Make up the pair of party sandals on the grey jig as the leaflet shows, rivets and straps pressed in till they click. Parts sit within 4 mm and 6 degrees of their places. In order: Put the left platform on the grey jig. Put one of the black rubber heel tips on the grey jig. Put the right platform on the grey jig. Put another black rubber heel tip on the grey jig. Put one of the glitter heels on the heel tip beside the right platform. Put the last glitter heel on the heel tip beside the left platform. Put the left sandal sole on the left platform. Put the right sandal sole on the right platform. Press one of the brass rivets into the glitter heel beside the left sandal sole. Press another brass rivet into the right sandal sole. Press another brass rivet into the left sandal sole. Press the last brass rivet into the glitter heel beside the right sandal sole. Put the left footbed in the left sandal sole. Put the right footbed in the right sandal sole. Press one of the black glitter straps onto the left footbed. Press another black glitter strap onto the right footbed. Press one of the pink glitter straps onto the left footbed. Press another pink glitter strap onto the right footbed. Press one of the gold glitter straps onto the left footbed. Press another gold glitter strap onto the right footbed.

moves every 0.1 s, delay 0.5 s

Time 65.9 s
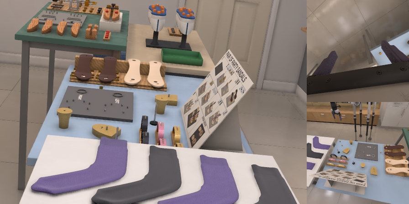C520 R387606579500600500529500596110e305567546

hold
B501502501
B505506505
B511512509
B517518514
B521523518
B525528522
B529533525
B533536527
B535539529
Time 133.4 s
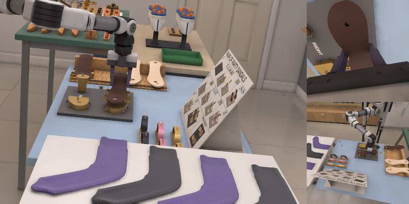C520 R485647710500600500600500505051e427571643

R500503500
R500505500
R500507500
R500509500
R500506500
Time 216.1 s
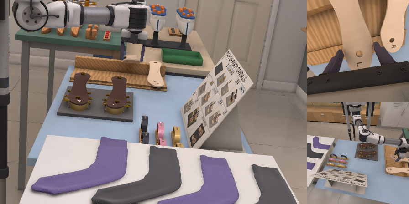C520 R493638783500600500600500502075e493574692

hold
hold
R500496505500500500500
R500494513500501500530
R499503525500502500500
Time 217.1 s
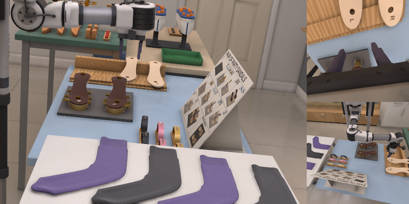C520 R491631761500600501600500503064e500570671

R499525521
R499519511
R500510504
hold
hold
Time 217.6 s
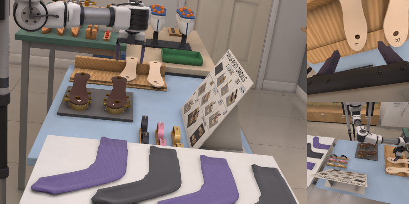C520 R490642781500600500600500498094e494576691

hold
R501509500500501500500
R502518500
R501521500500501500500
R500518500500501500470
R500513500
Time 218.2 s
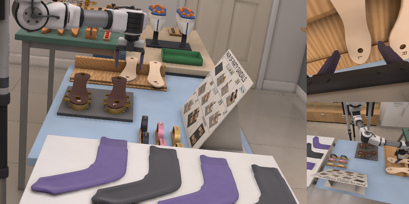C520 R490651787500600500600500497094e490580697

R500508500
hold
hold
hold
hold
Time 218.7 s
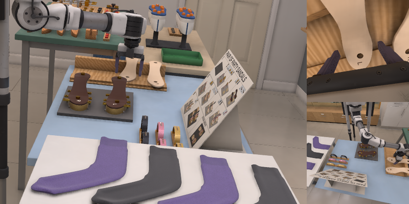C520 R490658787500600500600500496094e490584698

R500500500
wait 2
R500496500
R500493499
R501489497
R501488494
R500488493
R500490494
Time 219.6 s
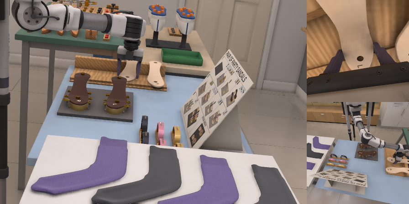C520 R490661787500600500600500496073e489585698

R500493496
hold
R500500500
hold
R500499500
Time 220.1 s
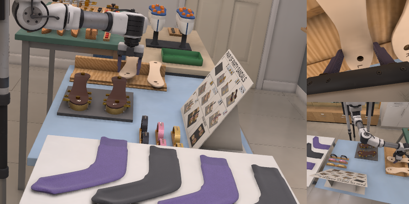C520 R490655785500600500600500496073e491582695

R500490500
R500478500
R500467500
R500461497
R499466481500499500500
R499475463
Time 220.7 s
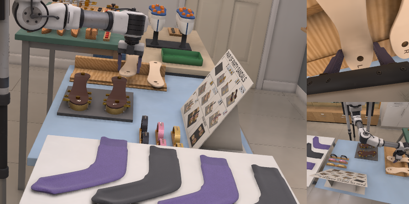C520 R490653784500600500600500495073e492581694

R499485451500499500500e517494453
R498492447499498500500
R498497446
R498499446499499500500
R498500446500498500500
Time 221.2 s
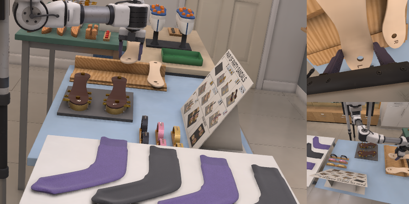C520 R490637781500600500600500496073e494573690

R498500445
R498500445499499501500
R498500446499499501500
R497501446499498500500
R497501446
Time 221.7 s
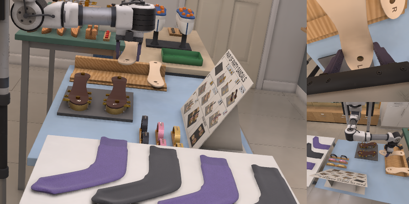C520 R489633753501600500600499498073e501570663

R498503445499498500500e483502445
R499505446e479504443
R498510448500499501500e475506446
R498517454500499501500e475508455
R499528472499499500500e485514473
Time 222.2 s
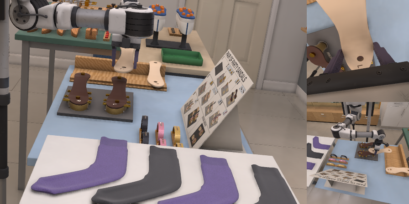C520 R487632723501600500600499502073e498568634

R500534490
R500532499
R500524500
R500513500
hold
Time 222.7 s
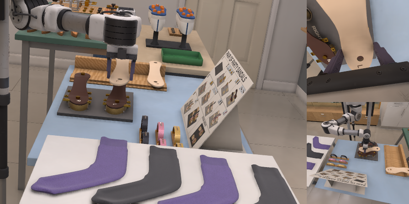C520 R485637695500600500600500504074e486570605

hold
hold
R500501500
R499503500
R499504500500500499500
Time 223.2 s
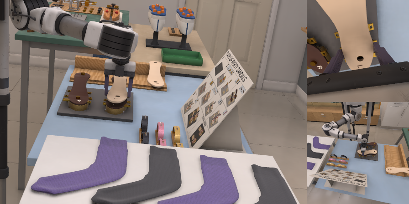C520 R485651693501600499600500505073e485577604

R500504500
R500504500
R500504500
R500505500
R500506500
R500504500
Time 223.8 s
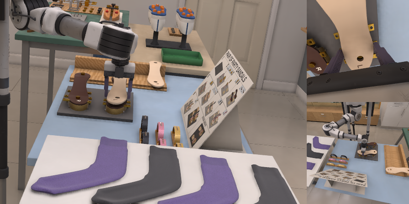C520 R485652693501600499600499505073e485578604

hold
hold
R500499500
R500494500
R500492500498500500500
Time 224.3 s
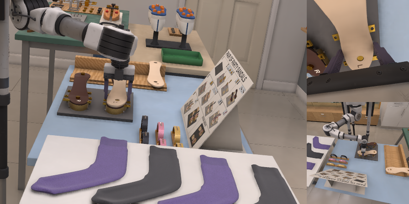C520 R485654693502600499600498505073e485579604

R500493500497500499500
R500496500
hold
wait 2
R500501500500501500500
R500502500
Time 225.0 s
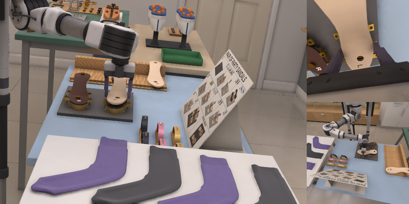C520 R485652693502600497600498505073e486577606

R500503500
R500503500
R500504500
R500504500
R500505500
R500506500
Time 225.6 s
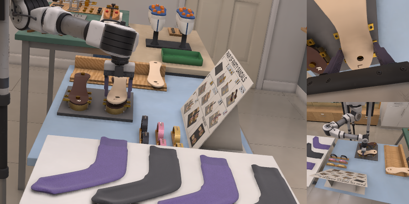C520 R485652693502600496600498504073e486577606

R500504500
hold
hold
R500502500500500500515
hold
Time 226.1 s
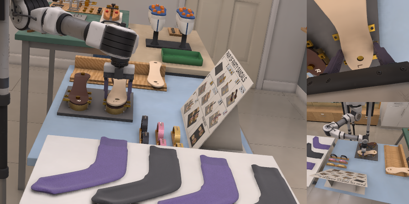C520 R485654693502600496600498504073e486578606

hold
hold
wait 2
R499495500
R499484500
R500472499
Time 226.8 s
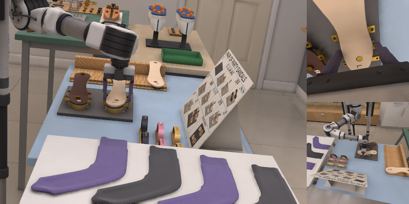C520 R485655693502600496600498504087e486578606

R500462499
R503460509
R509467524e512487520
R514477538500500500506e519494534
R517487547501500501500
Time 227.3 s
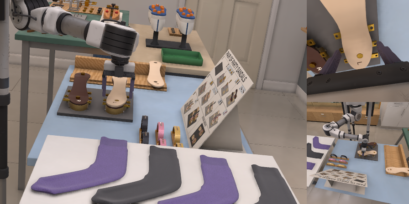C520 R485650693502600496600498504088e486577606

R519494552
R519499553
R519500553501500500500
R520501553
R520502553501500500500
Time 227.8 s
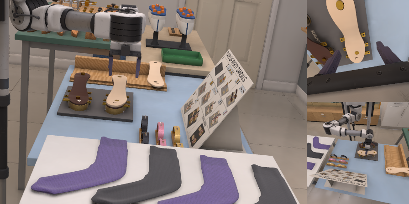C520 R489633704502600497600498504088e490568613

R520502553
R520502553501500500500
R520502553
R520503552502499500500
R519505552
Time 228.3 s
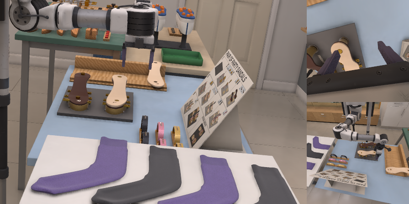C520 R500633733501600498600499504094e500569641

R520508552501500500500
R520511552
R516520542
R509531524501500499500
R505535509
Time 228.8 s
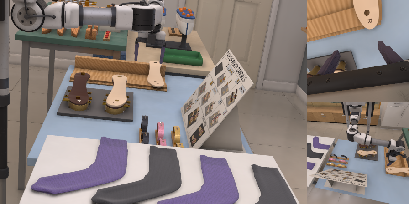C520 R512633761500600499600500505094e500571670

R503532502
R501521501
R501509500
hold
hold
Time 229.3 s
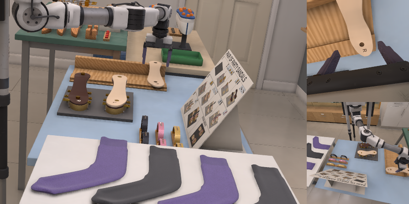C520 R519644782499600500600501504094e491577696

hold
R502509500
R504517500
R503521500
R501518500500500500470
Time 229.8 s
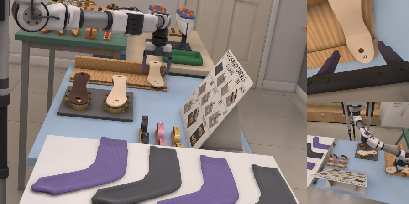C520 R520651782500600500600500505094e490581697

R500513500
R500507500
R500503500
hold
hold
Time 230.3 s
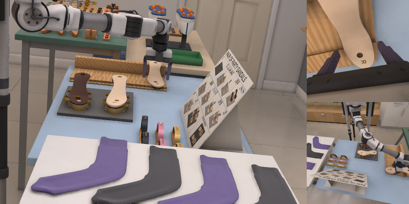C520 R521658782500600500600500505094e489584699

hold
hold
hold
R500490500
R500478500
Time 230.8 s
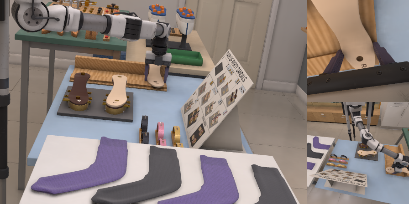C520 R521661782500600500600500505074e489586699

R500466500
R500462500
R500466500
R500475500
R500487500
hold
R500500500
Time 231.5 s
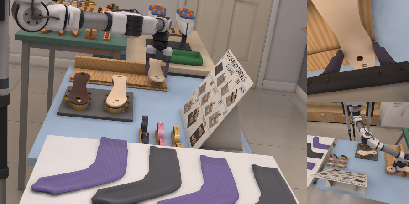C520 R521652782500600500600500504074e490582698

hold
B499500500
B492496500
B479490500
B465483500
B455478500
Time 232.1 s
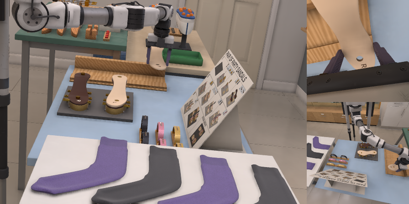C520 R521641782500600500600500504074e491576697

B452477500
B455479500
B463483500
B476489500
hold
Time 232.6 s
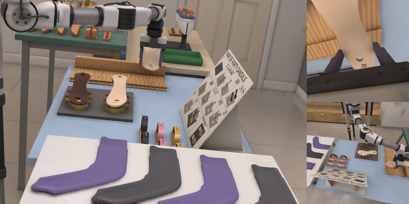C520 R511641777500600500600500504074e483576693

hold
hold
hold
hold
hold
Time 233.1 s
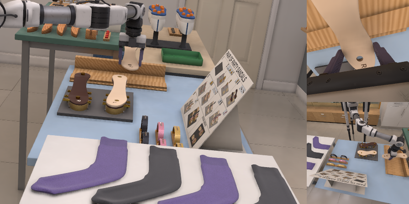C520 R491640766500600500600500504074e462576682

hold
hold
R500498500
R499490498
R496481493
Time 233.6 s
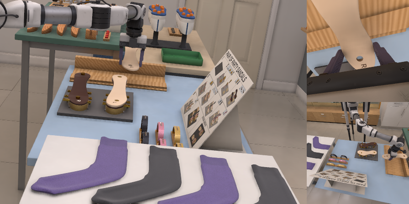C520 R492641767500600500600500504074e462576682

R488479477
R480484462
R475490453
R473495451
R473498451
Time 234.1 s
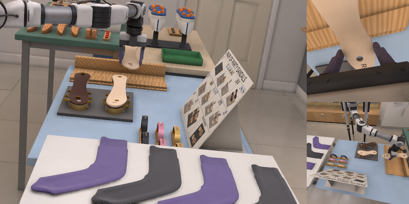C520 R492638766500600500600500504074e462575681

R473500451
R473500451
R472500451500500500500
R472501450
R473502450
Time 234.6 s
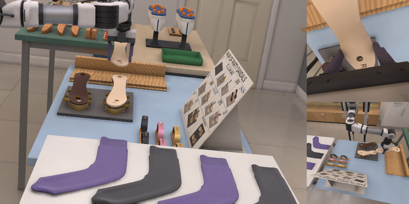C520 R480632744501600500600499504074e470570657

R474503451
R473504451
R473509452e488504457
R476515456e487508460
R484526471e491514476
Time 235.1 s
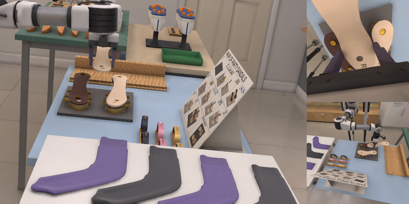C520 R464632718501600501600499504074e471567630

R493534487e497518492
R498533496
R500525499
R500514500
R500504500
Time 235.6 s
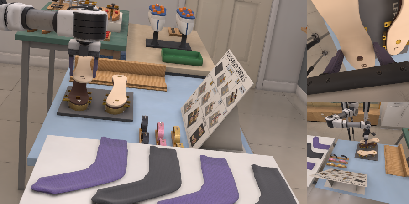C520 R450638693500600501600500504074e465568606

hold
hold
hold
hold
R501500501
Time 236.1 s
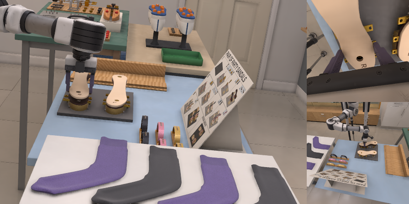C520 R449651692500600500600500504074e464576604

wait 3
R499500499
R498501498
R499503498
R500503499
R500503500
R500503500
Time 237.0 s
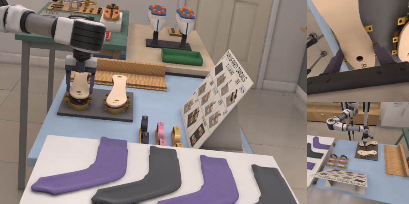C520 R449651692500600500600500504074e464576604

R500504500
R500505500
R500506500
R500506500
hold
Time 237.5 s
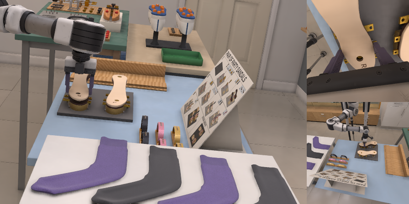C520 R449652691500600500600500504074e464576603

hold
hold
R499501500500500500514
hold
hold
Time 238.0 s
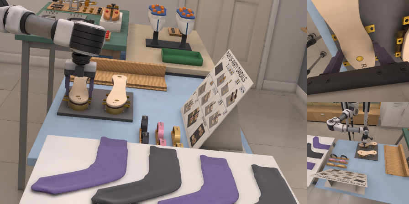C520 R449655691500600500600500504074e464578604

R500500500
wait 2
R500494500
R500484500
R507476491
R518475476
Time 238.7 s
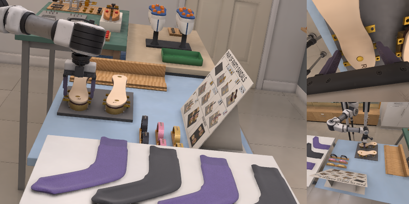C520 R449655691500600500600500504088e464578604

R527479463500500500460
R531485457500500500460
R533490456500500500460
R534492456e471497464
R533494455499501500460
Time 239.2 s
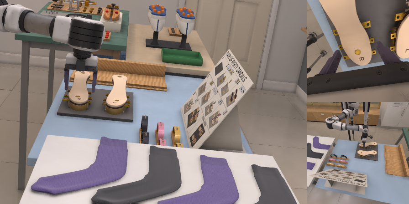C520 R451647688500600501600500504088e463574601

R533495455499501500473
R534495455
R534495455
R533495455
R533495455
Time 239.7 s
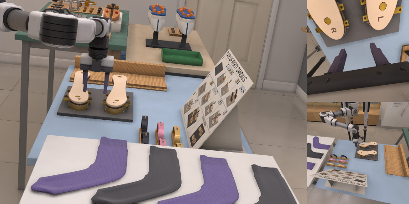C520 R468640665500600501600500504052e448568579

R533496455500501499500
R533496455
R533496456499501500500
R533497456
R533500455
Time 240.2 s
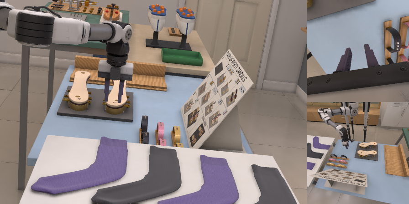C520 R485638640499600501600501504032e435566567

R532503456
R527508464
R518512476
R510511488
R504505496
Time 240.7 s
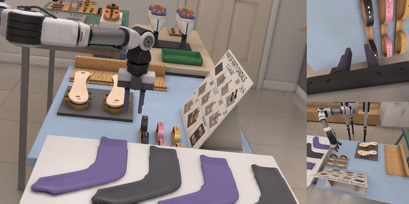C520 R503636615500600500600500502032e430566564

hold
hold
R500509501
R500517502500498500500
R500519502
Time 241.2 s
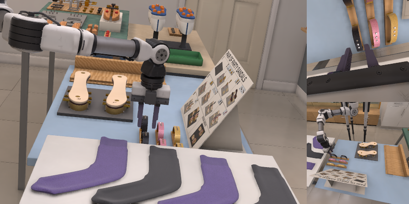C520 R514640601500600500600500502032e431569565

R500516500500499500476
R500512499
R500508500
hold
hold
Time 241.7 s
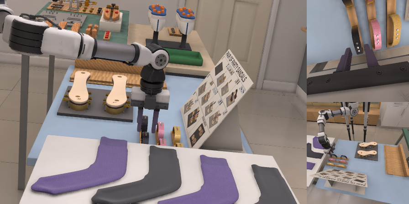C520 R513645601500600500600500504032e432571565

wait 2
R500492500
R498481503500501500500e497495498
R487474513500507499500e492488495
R474476525500513500500e488483493
R467480534500518500500e489486494
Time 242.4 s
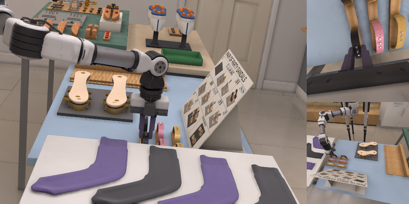C520 R514649601500600500600500505017e432574565

R466485538500520501500e494489497
R467490541501521501500
R469492543501522501500
R471492545500522500500
R474492547500522500500
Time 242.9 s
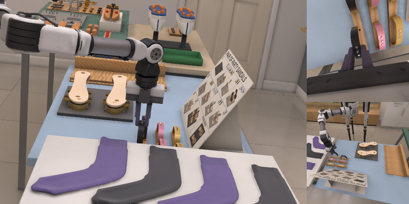C520 R508640607501600500600499494017e429569563

R477493549501522501500
R480494550501523501500
R484494551500523500500
R487493552500523500500
R490493553501523500500
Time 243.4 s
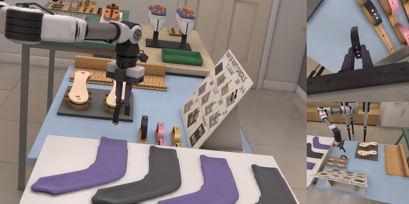C520 R491634630501600500590499456017e429563564

R493494553501523500500
R497494554501522500500
R500495554500522500500
R503497554500522500500
R505501553501521500500
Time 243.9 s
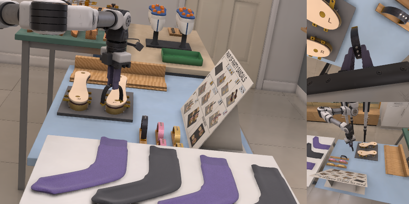C520 R481630657500600499563499423017e444559576

R507508548501518500500e519508543
R507515539500515500500e515512537
R505520523500509500500
R502520508
R500513500
